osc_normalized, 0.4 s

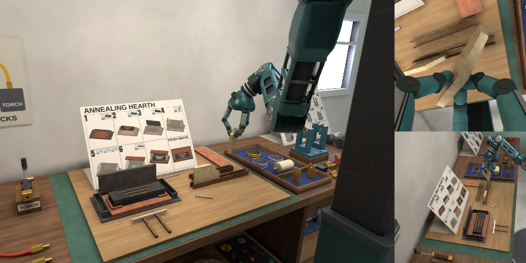R 477 -129 997, 3 12 -99, -75 -65 -11, 6, tips 0 -19 152, 7 4 148, -7 4 149. Base. Camera -322 524 1320, 82 -49 -30, -51 -86 3

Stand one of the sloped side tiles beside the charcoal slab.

[0.040, 0.148, 0.221, -0.128, -0.242, 0.662, 1.00, 0.000, 0.007, -0.008, 0.013, 0.000, 0.000, -0.006, 0.000, 0.000, 0.000, 0.000, 0.000]
